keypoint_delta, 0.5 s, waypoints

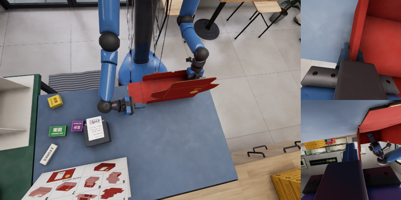R 50 788 227, 90 41 15, -18 2 98, 0. L 364 818 402, 6 94 -35, -98 0 -18, 13. Base. Camera 843, 11 94 32, 99 -11 0

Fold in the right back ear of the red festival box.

R525511505499499502499499502 L499502500511499501492499497 B500500500
